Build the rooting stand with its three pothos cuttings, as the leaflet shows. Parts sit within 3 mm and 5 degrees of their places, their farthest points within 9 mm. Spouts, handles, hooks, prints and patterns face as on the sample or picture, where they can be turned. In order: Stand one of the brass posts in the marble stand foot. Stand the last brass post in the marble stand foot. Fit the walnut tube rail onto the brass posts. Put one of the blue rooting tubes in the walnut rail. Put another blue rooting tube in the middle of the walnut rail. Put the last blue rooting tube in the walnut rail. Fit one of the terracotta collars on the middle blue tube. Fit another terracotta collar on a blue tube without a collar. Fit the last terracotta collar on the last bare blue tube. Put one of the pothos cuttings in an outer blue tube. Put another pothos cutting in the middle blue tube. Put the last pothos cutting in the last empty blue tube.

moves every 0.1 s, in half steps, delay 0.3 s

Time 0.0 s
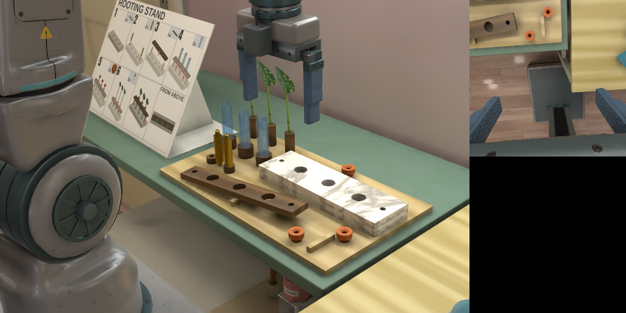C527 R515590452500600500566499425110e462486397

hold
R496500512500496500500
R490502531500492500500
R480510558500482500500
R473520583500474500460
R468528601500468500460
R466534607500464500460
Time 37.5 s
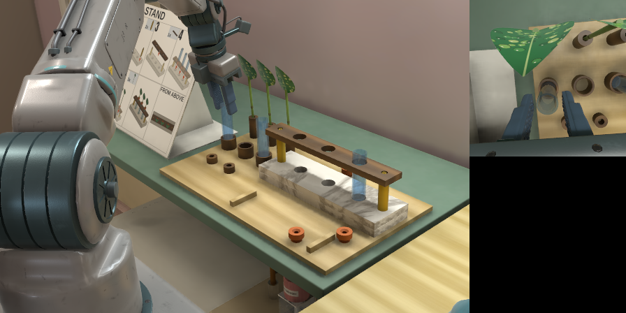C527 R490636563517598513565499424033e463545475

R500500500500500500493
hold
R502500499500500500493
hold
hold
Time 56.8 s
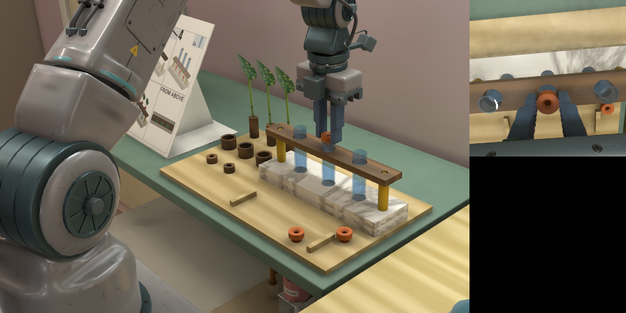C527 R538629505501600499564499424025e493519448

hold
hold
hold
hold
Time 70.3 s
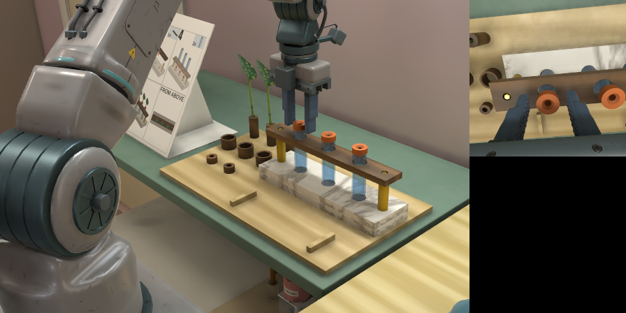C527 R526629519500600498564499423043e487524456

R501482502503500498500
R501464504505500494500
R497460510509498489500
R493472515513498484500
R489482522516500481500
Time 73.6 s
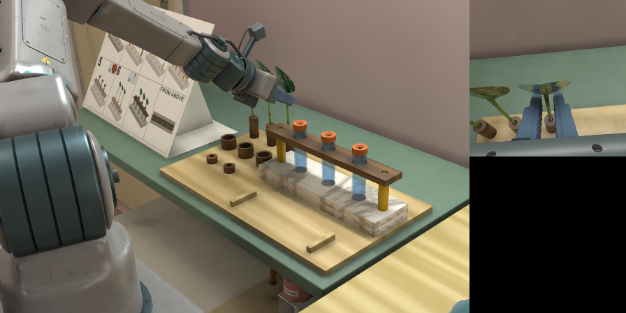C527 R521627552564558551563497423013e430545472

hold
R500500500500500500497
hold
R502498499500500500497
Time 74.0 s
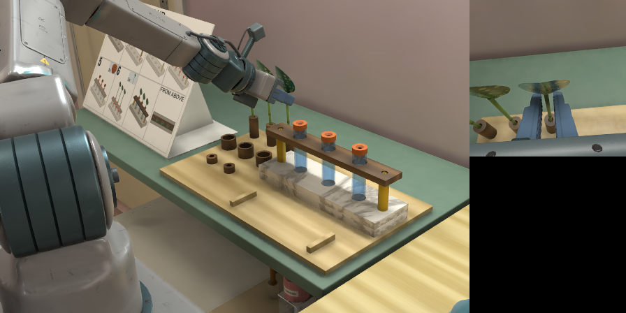C527 R521627552565557551563498423010e429545472

hold
hold
R500500500500500500508
hold
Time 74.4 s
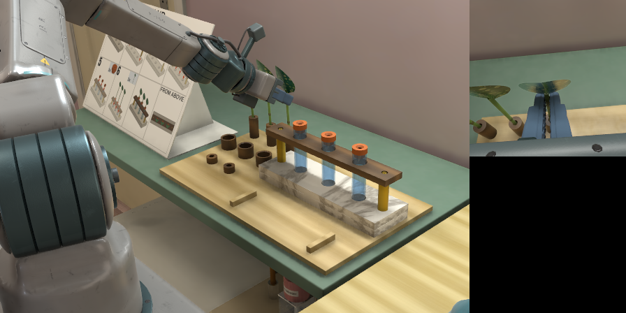C527 R521627552565557551563498423005e429545472

hold
hold
hold
R499480498
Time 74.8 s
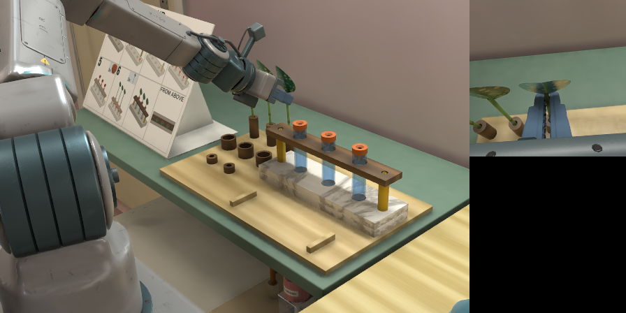C527 R521627552565557551563498423005e429545472

R499456498
R496432498
R498422494
R507420478
R519426455498500501500
R533436428500500503500
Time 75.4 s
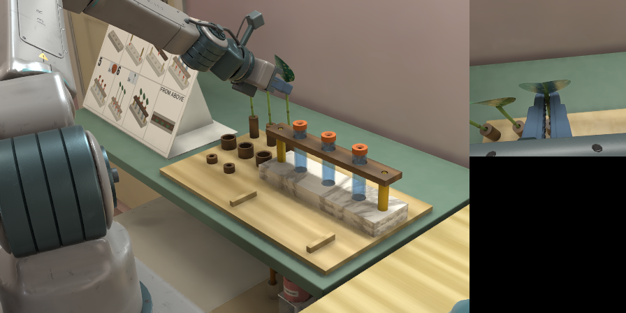C527 R521617552565557551563498423005e430536468

R541444412500498503500
R546454402
R547458401497500502500
R549464399
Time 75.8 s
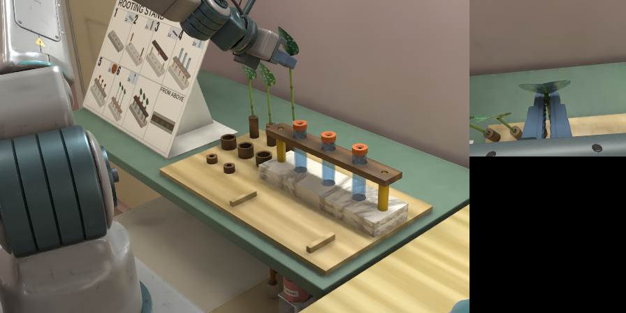C527 R524604544564558551563498423005e432524461

R549466399500500503500
R549472397500500503500
R549476397
R547484401498500501500
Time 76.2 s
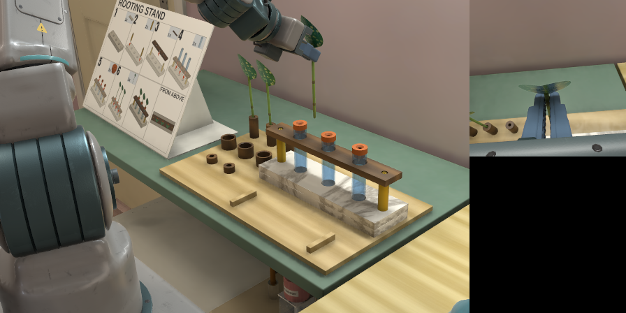C527 R535594521563559550564498423005e443506446

R543492411498498501500e544468447
R533508433e534482471
R520518456500500503500e523496494
R511516480e510502503
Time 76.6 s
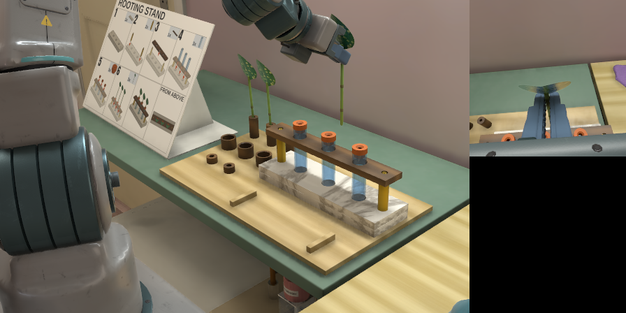C527 R544590502562560550564498423005e451499436

Re504502502
hold
hold
R500508503499500498500
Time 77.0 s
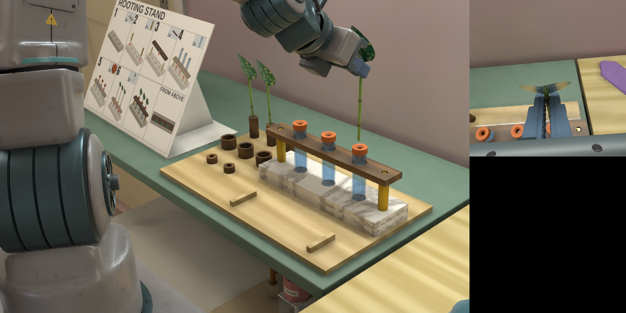C527 R549593492561561550564499424005e456497432

R500516503
R500522503500502497500
R501524502
R500536500500500500500
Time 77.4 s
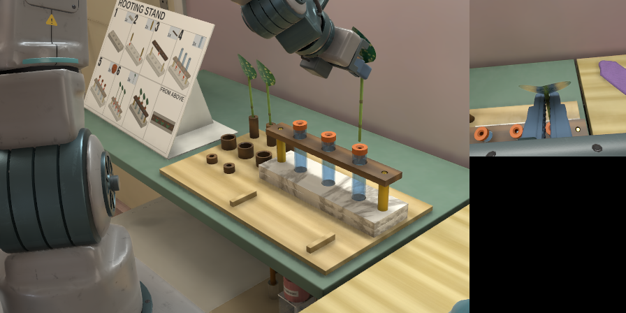C527 R549594492561561550564498424005e455498434

R500550500
R500558497
R500558500
R499558498
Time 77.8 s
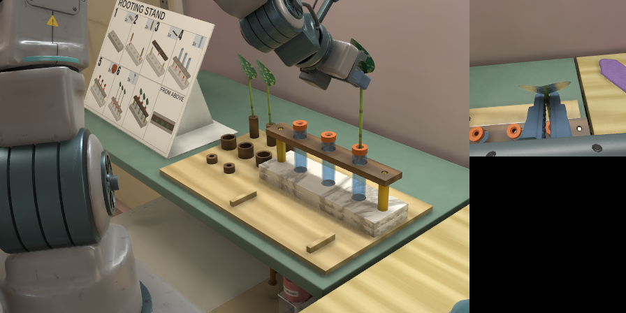C527 R549599493562560550564498423005e455501439

R500556500
R500552500
R500544500
R502532499
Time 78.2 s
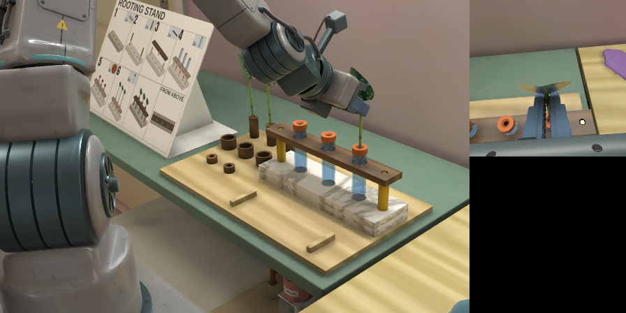C527 R549612492562561550564498423005e457510451

R500520500
R500514500
R500510500
R500506500
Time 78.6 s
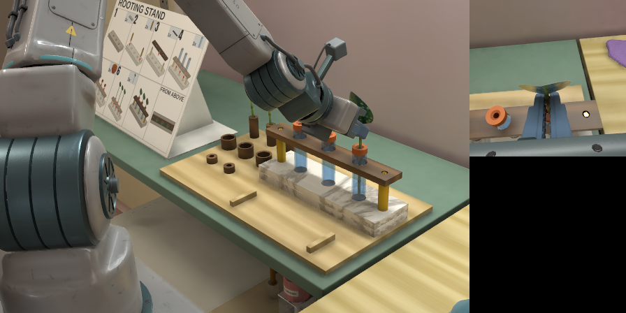C527 R549620493562561550564498423005e458515456

hold
hold
R500500500500500500513
hold
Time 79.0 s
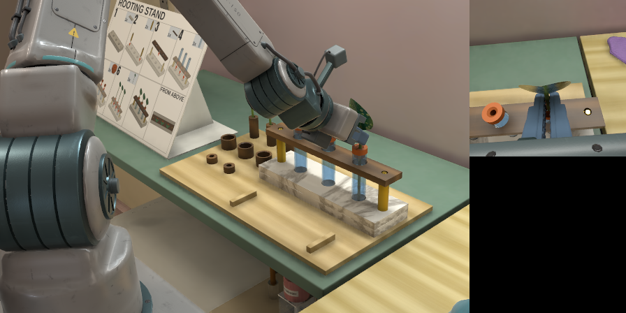C527 R549622493562561550564498423005e458517458

hold
hold
hold
hold
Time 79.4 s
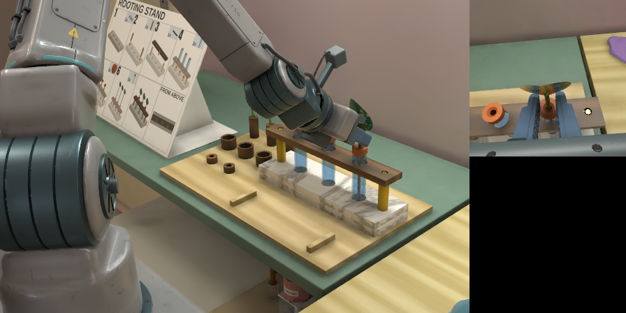C527 R549622493562561550564498423018e458517458

R485492486
R469486477e471484486
R450482489
R439486514
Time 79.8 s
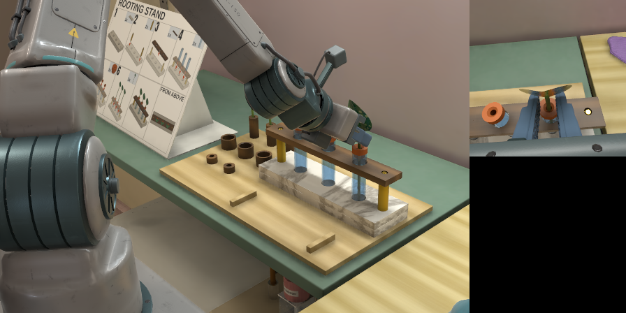C527 R549622493562561550564498423018e458517458

R433492547
R431498573500500497500
R432502592
R435506599e422540518
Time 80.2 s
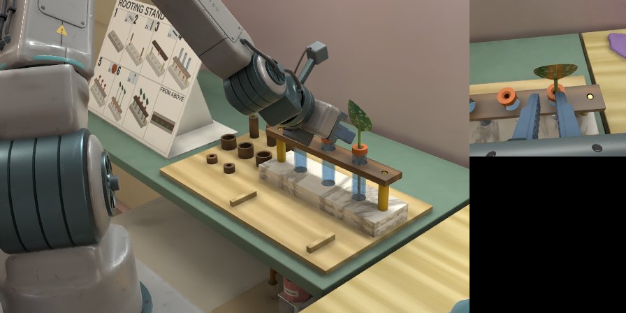C527 R540619491562561550564498423018e450514455

R439506601
R442506602
R444508605502500499500
R447508606
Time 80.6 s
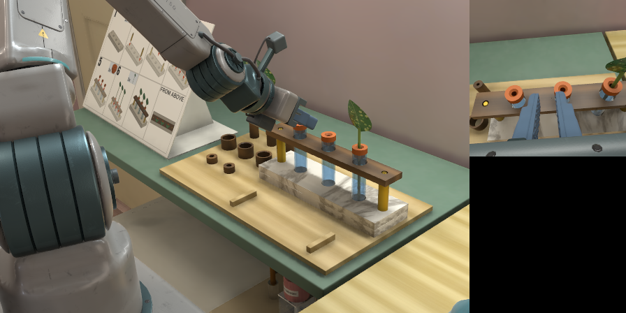C527 R527619509562560550564498423018e435519457

R450510606502500499500
R456510607
R463512607502500499500
R472512603
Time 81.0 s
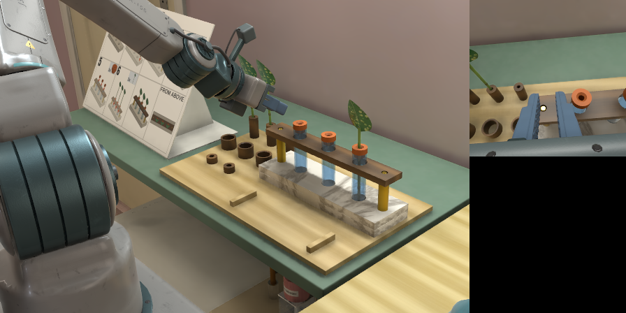C527 R515621530563559551564498423018e423529461

R488512580
R504510554
R507506524
R503502508
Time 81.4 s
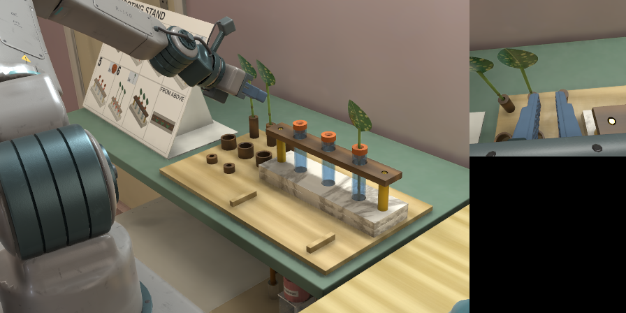C527 R507623552563558551564498423018e418542467

hold
hold
hold
R500500500
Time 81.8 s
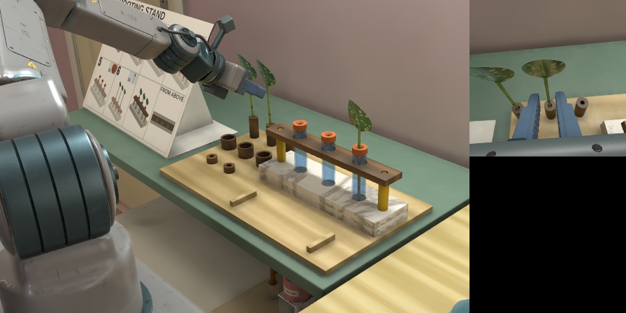C527 R507625559563558551564498423018e420547470

R506502505502500499495
R518506515500502497500
R525510522
R526510523500502500500
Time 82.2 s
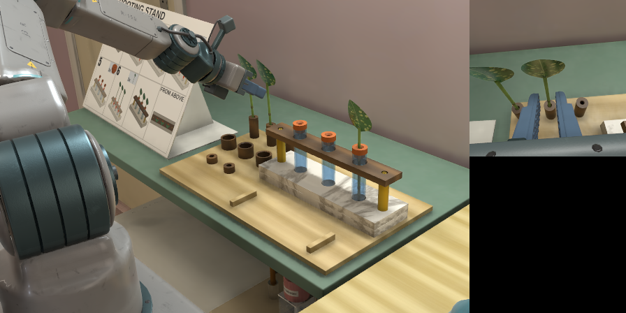C527 R507625559563558551564498423018e420547470

R520508515
R510502508
hold
hold
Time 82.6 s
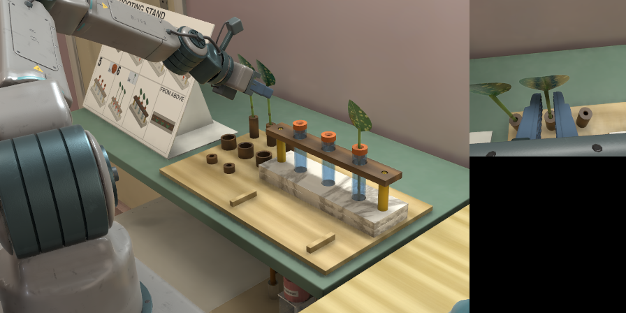C527 R512627563564558550563497422013e424551473

hold
R500500500500500500497
R500500500500500500496
hold
R502500499500500500497
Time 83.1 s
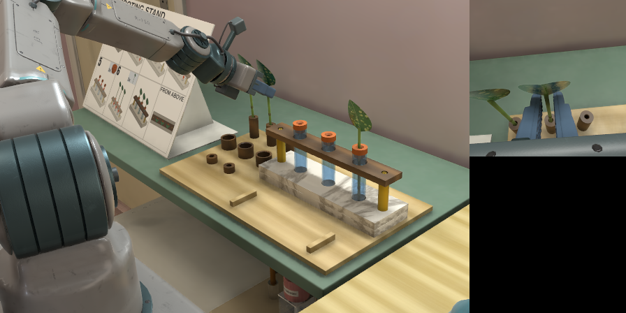C527 R512627564564558550563498422013e425552473

hold
hold
hold
hold
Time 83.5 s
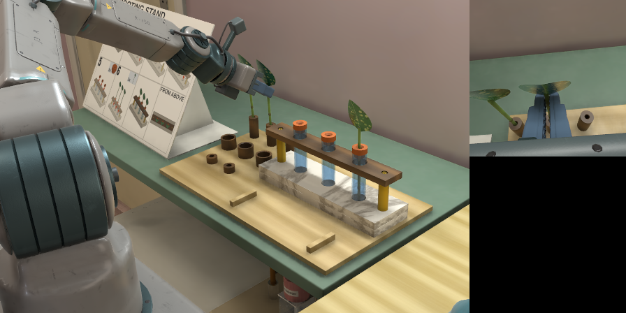C527 R512627564564558550563498422005e425552473

R499480498500500500508
R497458500
R496434498
R498424494
R505420479
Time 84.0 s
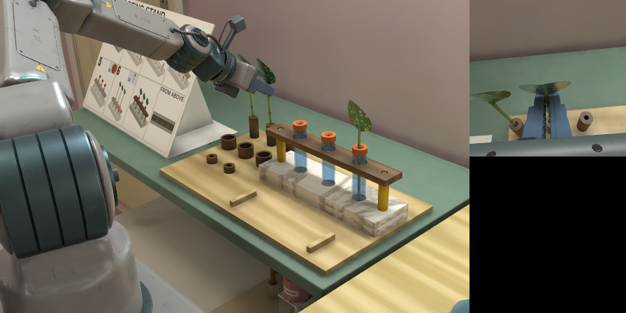C527 R512625564564557551563498422005e425551473

R516424460
R528434436498500501500
R537444417
R542452407500498503500
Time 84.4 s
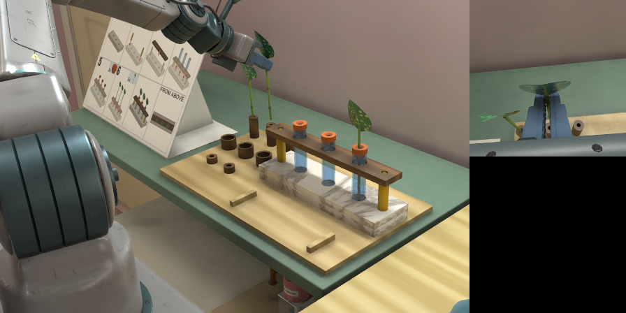C527 R512610561564557550563498422005e425541469

R544458403500498503500
R546462402
R546466402497500502500
R545470400
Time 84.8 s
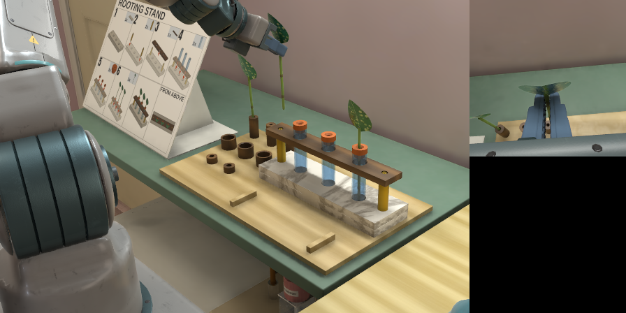C527 R521597541563559551564498423005e431519456

R546476399
R545484404500500503500
R542494414
R533508435
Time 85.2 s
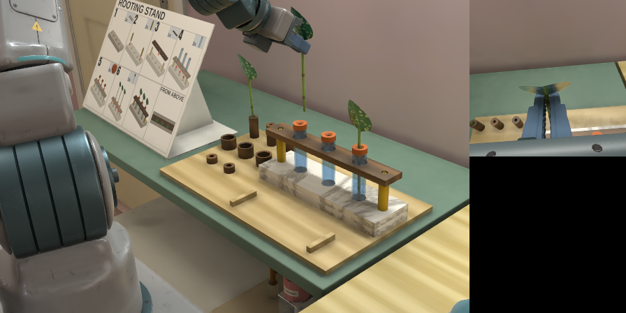C527 R530592524562560550564498423005e438508447

R517518458
R506516481
hold
hold
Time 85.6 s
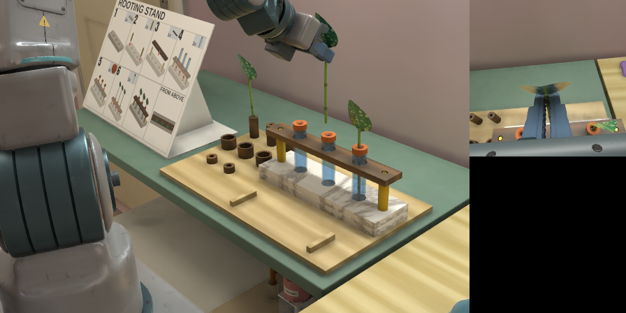C527 R537591508562561550564499423005e447500437

hold
R502508503
R502516503500498500500
R502522503
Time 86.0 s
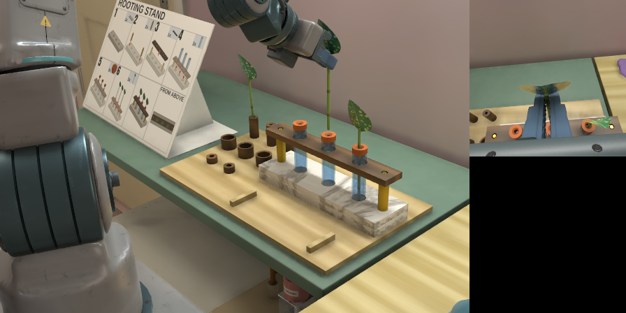C527 R538593506562561550564498423005e448499437

R500524500e499512520
R500536500
R500548500
R502556499
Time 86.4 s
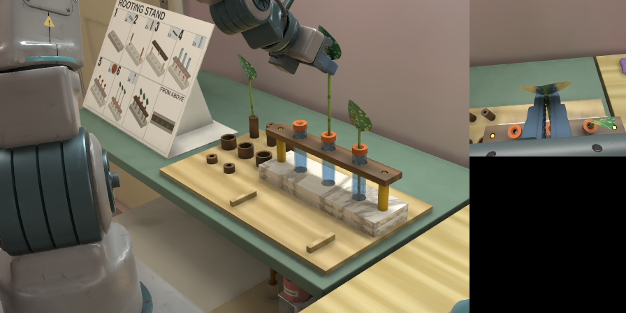C527 R538597507561561550564498424005e449501440

R500558497
R499558498
R500558500
R500552500
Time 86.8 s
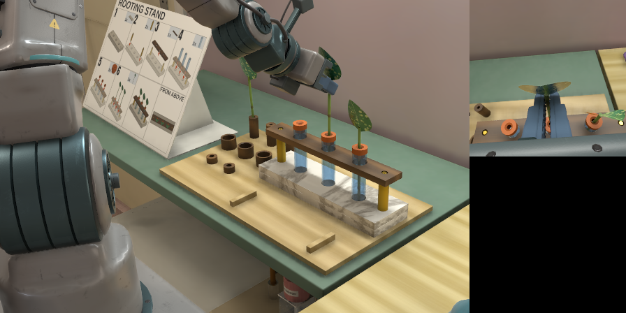C527 R538606507561561550565498424005e449505445

R500544500
R500530500
R500520500
R500514500
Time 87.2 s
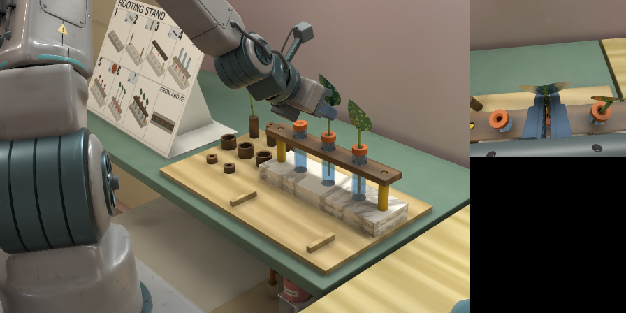C527 R538617507561561550565498424005e451512454

R499512498
hold
hold
hold
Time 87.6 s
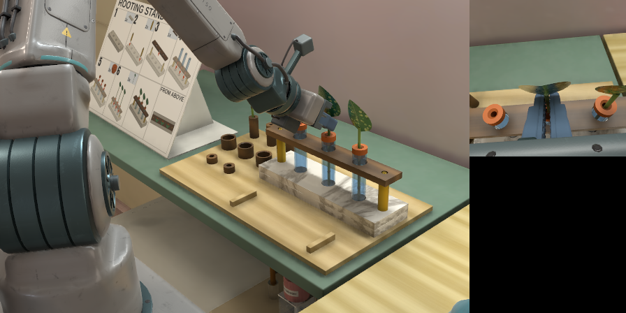C527 R538622507561561551565498424005e451516457

hold
R500500500500500500513
hold
hold
hold
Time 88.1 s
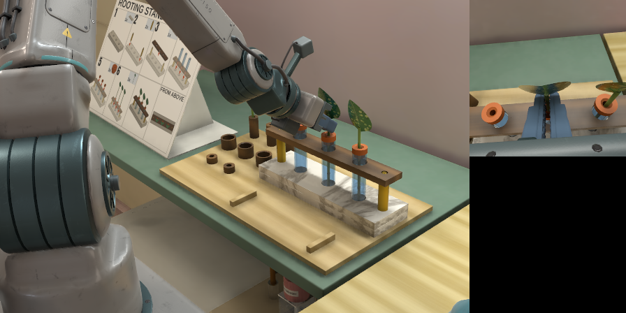C527 R538622507561561550565498424005e451516458

hold
hold
R488494489
R473488480
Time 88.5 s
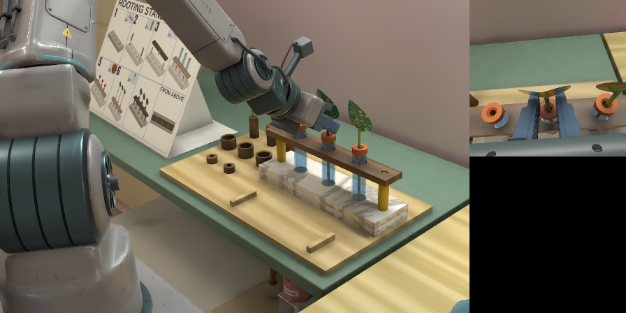C527 R538622507561561550565498424018e451516458

R456484487e458486483
R449486507500498500500e448492488
R441492541499496498500
R442498568499494498500
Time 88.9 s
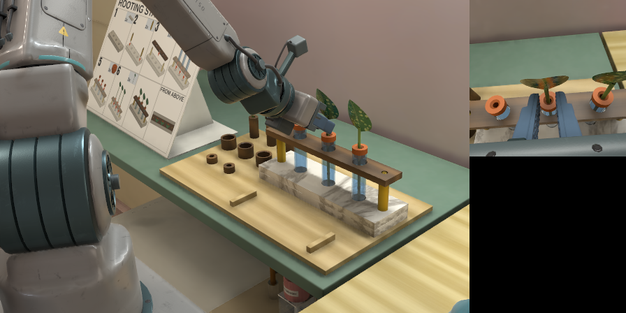C527 R534621504561561551565499424018e450515456

R442504588500492497500
R446506597502492499500
R447508601502492499500
R449508602502492499500
